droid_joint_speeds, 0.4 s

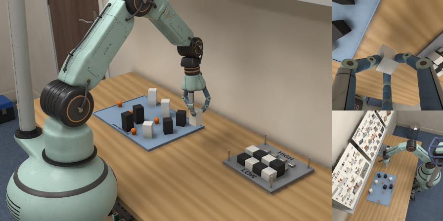R joints -8 36 95 -11 45 101, 527 42 152, 1 -13 -99, 9 -99 13, 36, tips 0 -25 145, 23 12 146, -24 12 146. Torso joints 315. Base. Camera -468 -1102 897, 54 72 -44, 79 -61 -3

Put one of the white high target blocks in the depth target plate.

[0.42, 0.15, -0.27, 0.06, 0.07, -0.38, 0.85, 0.000, 0.000, 0.000, -0.001, 0.004, -0.001, 0.000, 0.003, -0.002, 0.000, 0.000, 0.000, 0.000]
